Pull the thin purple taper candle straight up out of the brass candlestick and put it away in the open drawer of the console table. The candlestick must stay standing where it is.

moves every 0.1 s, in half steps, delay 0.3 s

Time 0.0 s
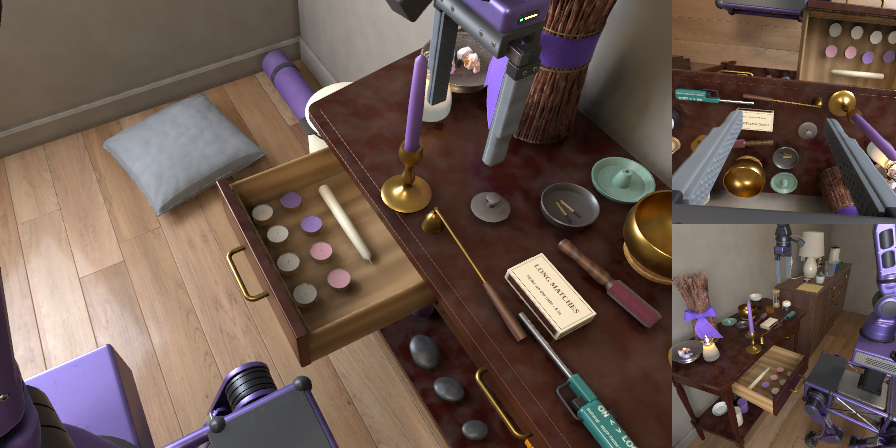C553 R530591346501600500455500589080e460520292

hold
R499504503502500499500
R501512509502498496500
R500526519506494491500
R499540527510492486500
R497548535517490482500
R496558545521488477500
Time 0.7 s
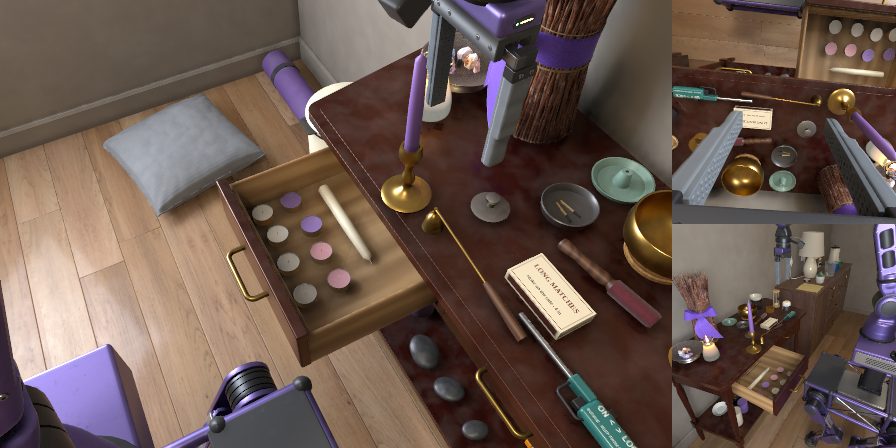C553 R530593347503600502454500589080e460520292

R495562547521488474500
R492560546521488474500
R491556544524486475500
R490552543524486475500
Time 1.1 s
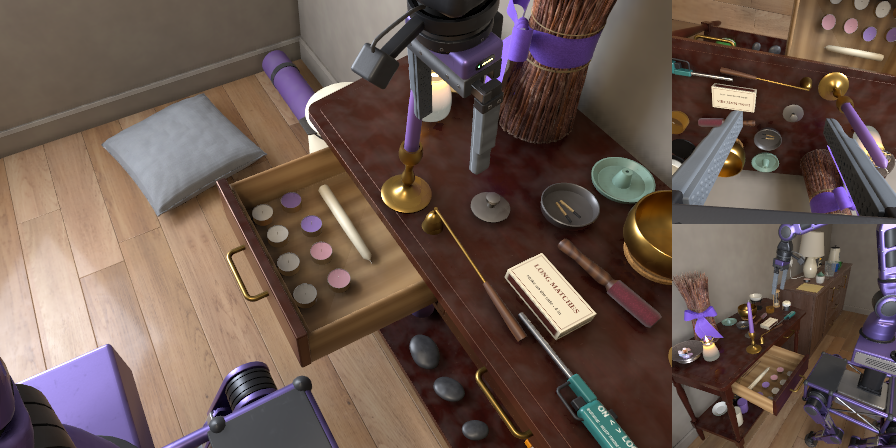C553 R529604356517597515446497584080e456518290

R486546538524488475500
R484542534526490474500
R485538531525490472500
R484536530524490475500
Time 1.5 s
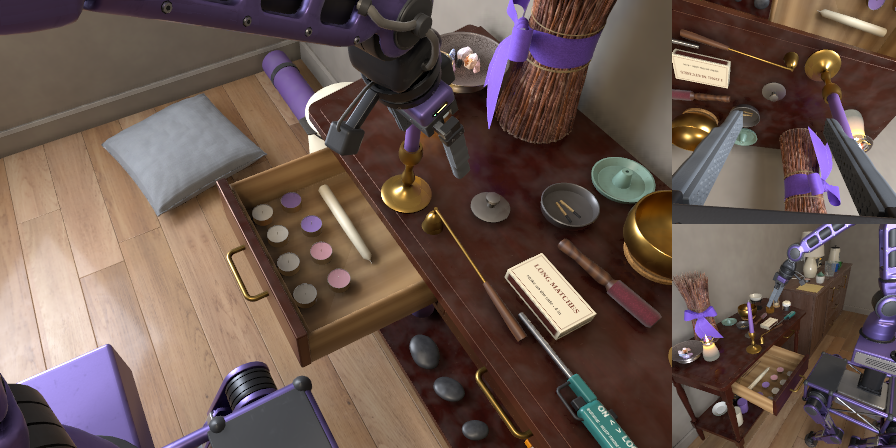C553 R527616365532589533437494578080e453518289

R484532530524488475500
R488526529526490474500
R488524529526492474500
R491520527527492475500
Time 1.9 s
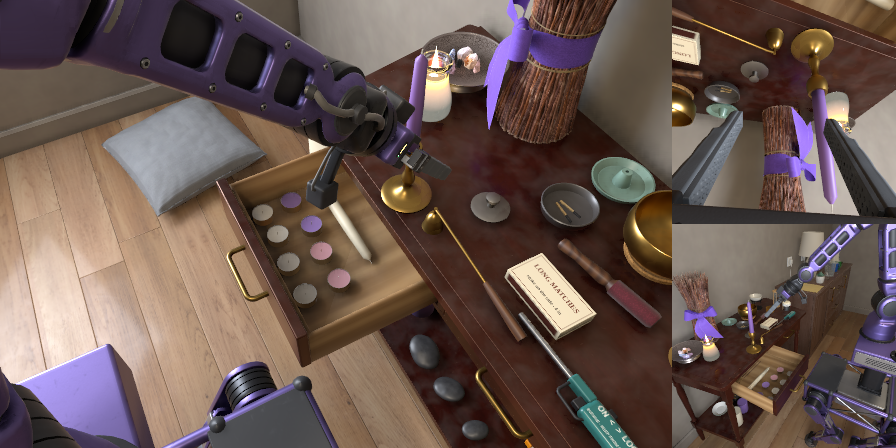C553 R524625372545574551430493571080e452518291

R492516524529492474500
R492514524527494473500
R493512522526494474500e543540565
R493510519527494475500
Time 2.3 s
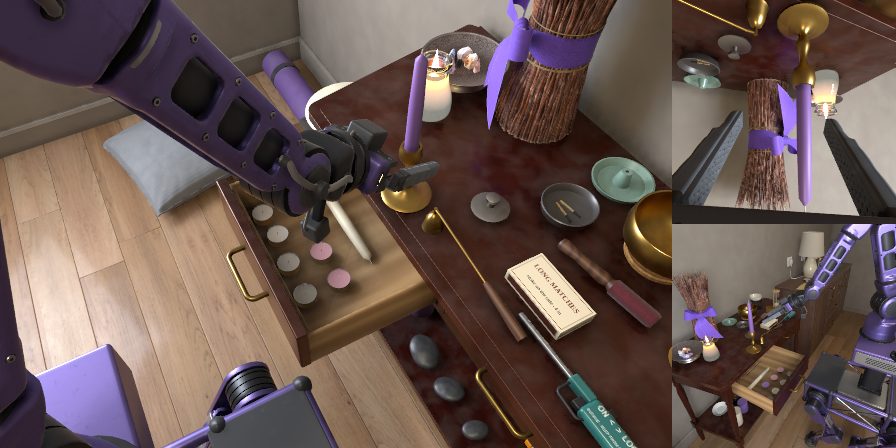C553 R521629378553553567424494565080e455521300

R495508515529496474500
R495506515529496474500
R497504509525498476500
R499502506520498480500
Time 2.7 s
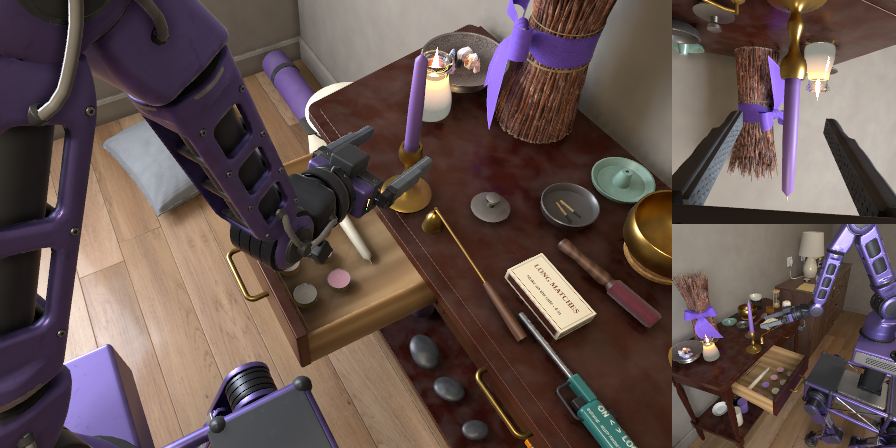C553 R519632383558528577421497561080e464529314

R498502504515498486500
R501502502511500491500
hold
R500500500503500498500
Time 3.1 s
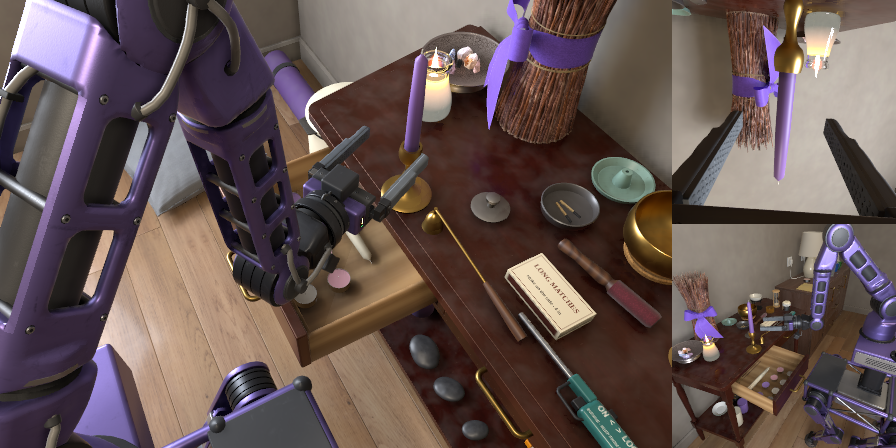C553 R519633384559507581419499559080e471542328

hold
hold
R501500502500500500492
R505500508
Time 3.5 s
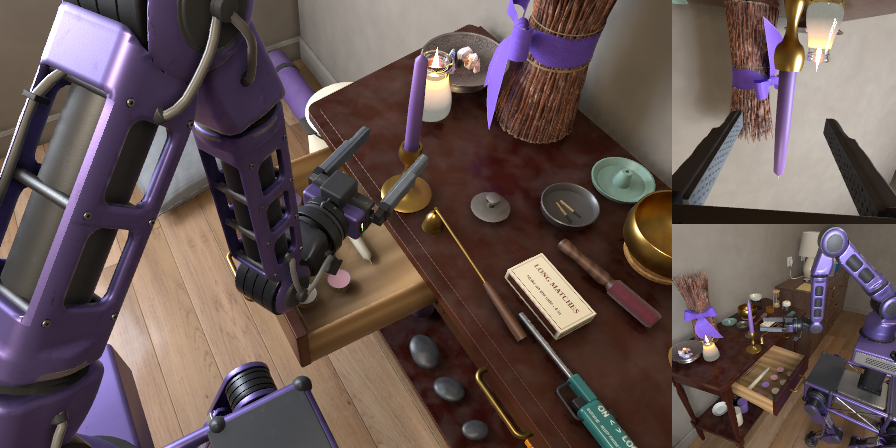C553 R519633384559500581419500559080e473546331

R511500517500500500484
R520498530
R526498540500500500491
R527500537
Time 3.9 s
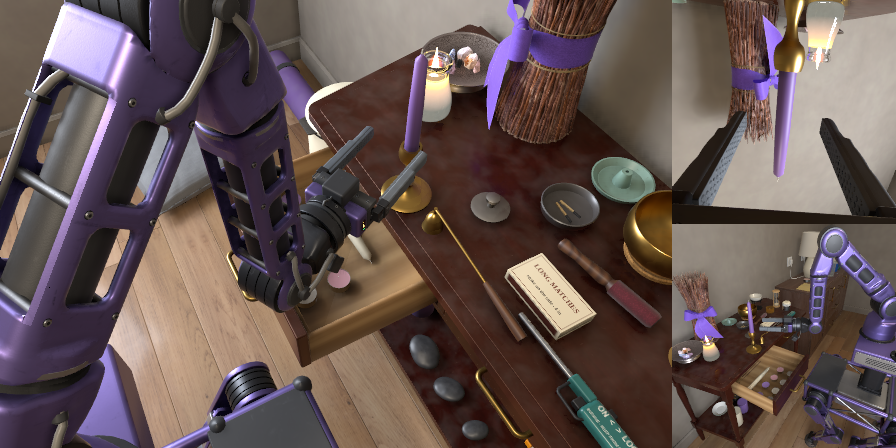C553 R519633386559500581419500559065e474546332

R522500531498500501492
R517500522
R511500517500500500500
hold
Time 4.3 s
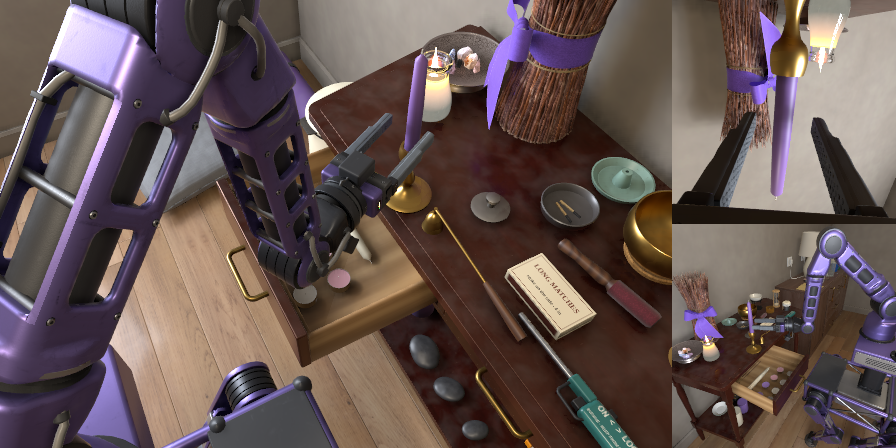C553 R524633393559499581419500559054e474547332

R501500502
R500500500500500500460
R502500499500500500460
R500500500500500500468
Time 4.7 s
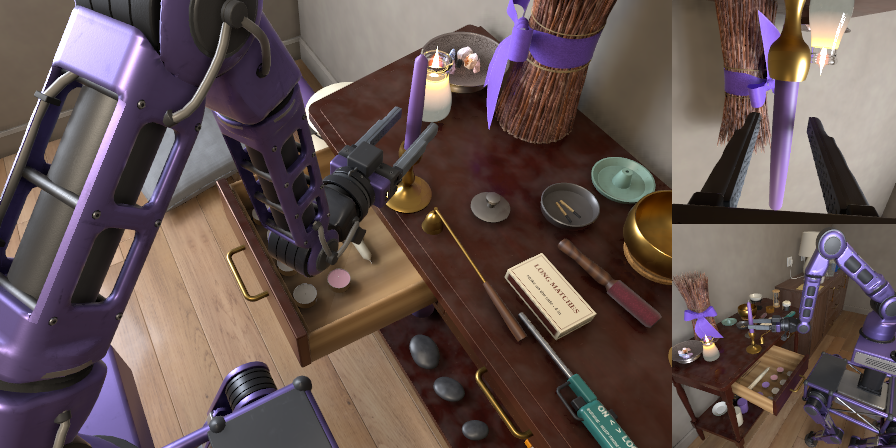C553 R527633396559500581419500559046e474548333

R500500500
hold
hold
hold
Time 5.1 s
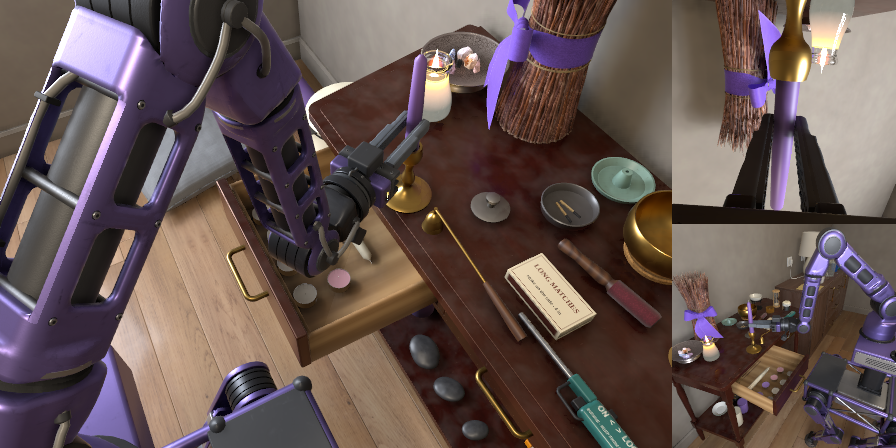C553 R527633396559500581419500559018e474548333

hold
R500492500
R500482500
R500472500
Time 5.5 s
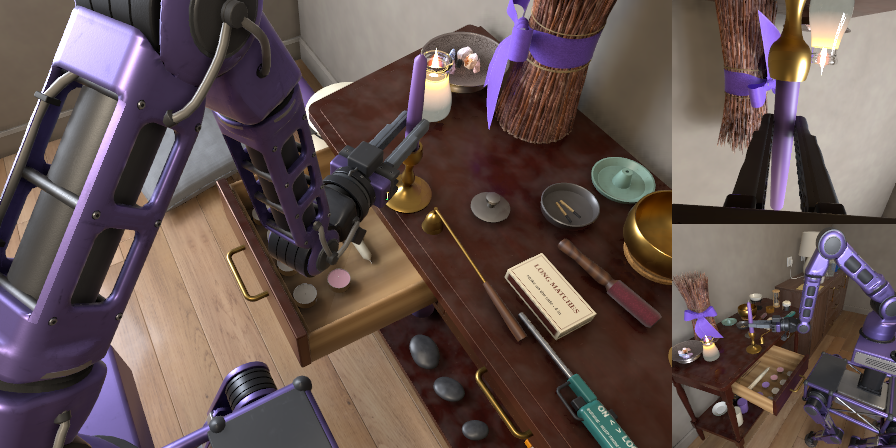C553 R527633396559500581419500559018e474548333

R500466500
R500458500
R500454500
R500462500
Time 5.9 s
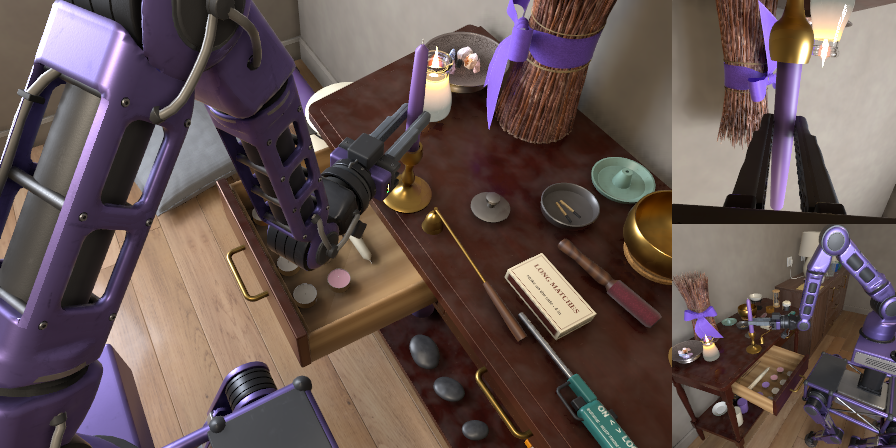C553 R527629396559500581419500559018e473545330

R500474500
R500488500
hold
hold
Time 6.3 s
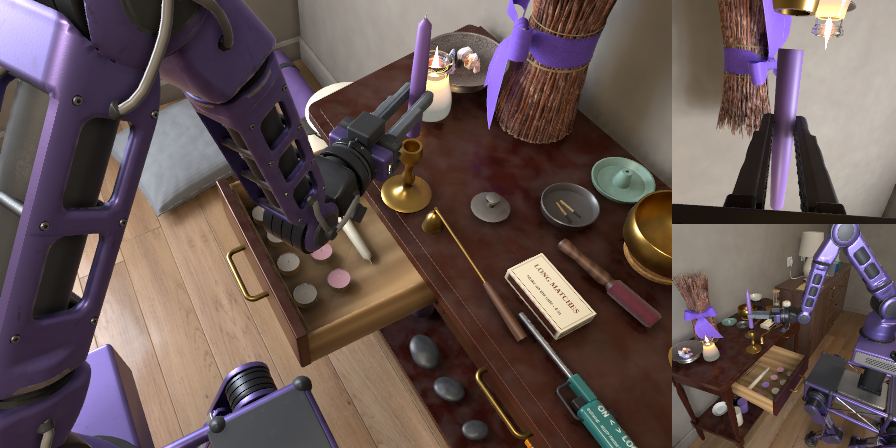C553 R527620396559500581419500559018e470538325

R495500496498500504500
R491502489494500506500
R484502479490500511500
R478504474488500518500
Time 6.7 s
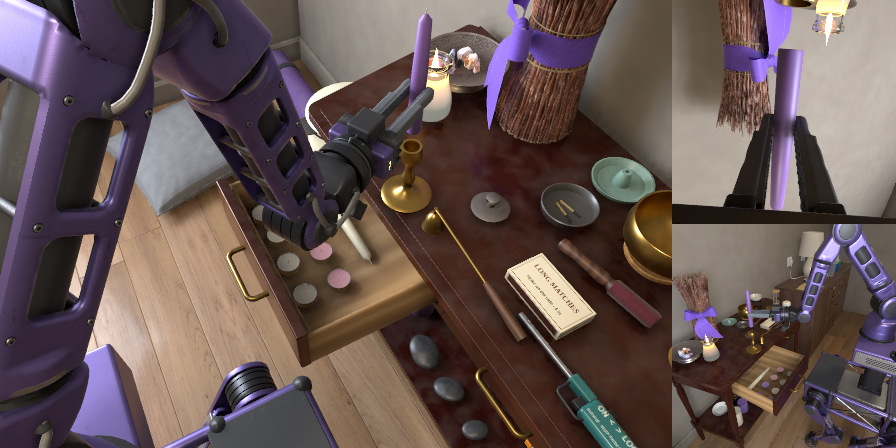C553 R527619396559500581419500559018e469537323

R470508465484500523500
R467514460479500526500
R466516455477502527500
R466520455475502528500
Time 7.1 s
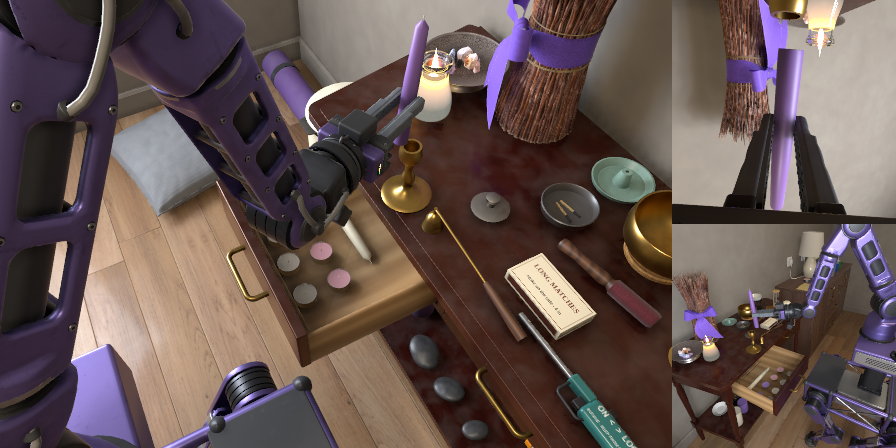C553 R524620392558510580419497559018e466531318

R465522458475502528500
R467524460475504528500
R465526461475504528500
R466528463475504528500
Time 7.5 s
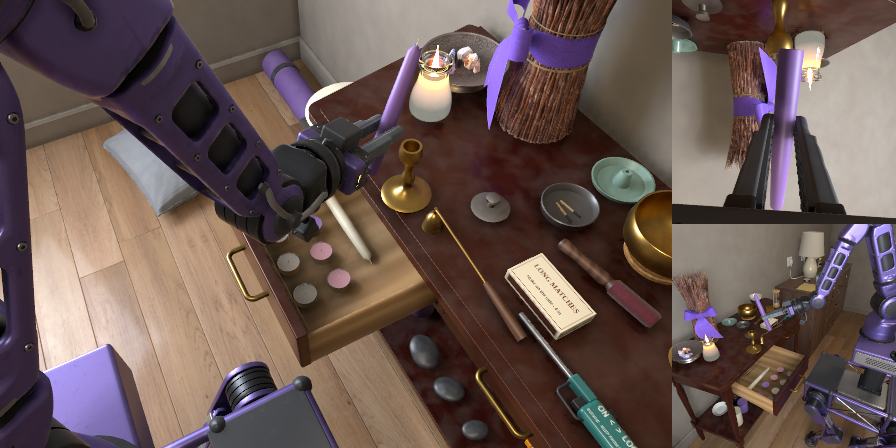C553 R515624382554538575422490561018e458523304

R468530461475504528500
R470530462475506528500
R471530464474506526500
R470532465473506525500
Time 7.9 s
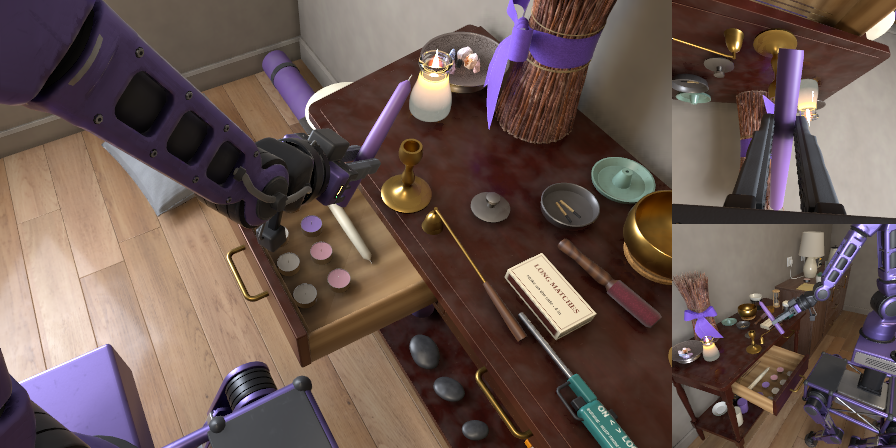C553 R508630373546561565426485566018e451518294

R471534466473506525500
R472534468473506525500
R475536469473508525500
R476536470473508525500
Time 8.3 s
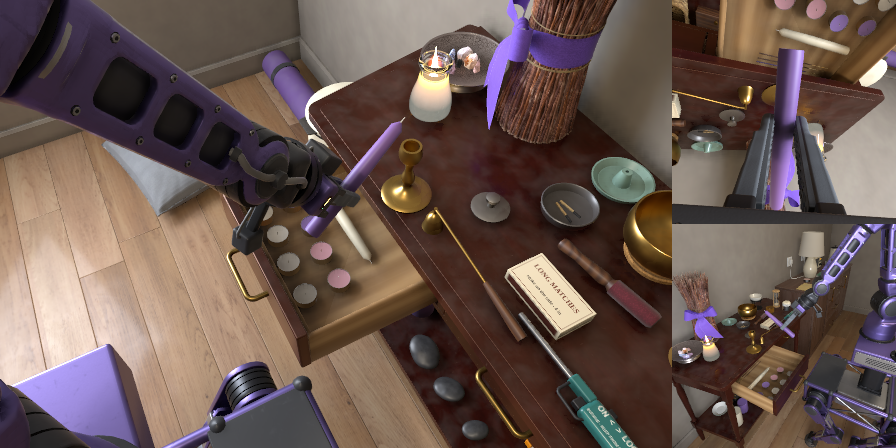C553 R502636366536578551432485571018e449517290

R477536472472508523500
R479536475472508523500
R480538477471510521500e531516540
R484540479471510521500e534522545
